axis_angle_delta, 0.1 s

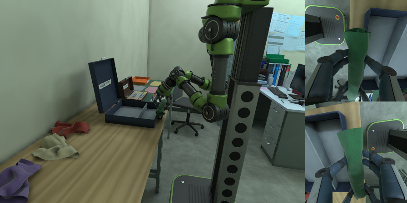R 348 -136 926, 7 5 -100, -100 3 -7, 26, tips 0 -23 146, 12 21 148, -12 20 147. L 351 -10 926, 7 -5 -100, 100 -3 7, 24, tips 0 22 146, 12 -19 147, -12 -21 147. Base. Camera 224 1175 1356, 15 -94 -31, -98 -17 5

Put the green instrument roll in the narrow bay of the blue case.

right position: 1.7 0.0 -0.1; rotation: 0.10 1.00 0.00 0.7; gripper: 1.2; thumb: 0.0 1.9 -0.6; index: 0.0 -1.6 -0.6; middle: 0.0 -1.6 -0.6
left position: 1.7 0.0 -0.1; rotation: 0.16 0.99 0.00 0.5; gripper: 0.9; thumb: 0.0 -1.9 -0.7; index: 0.0 1.3 -0.4; middle: 0.0 1.5 -0.5
base: 0.0 0.0 0.0
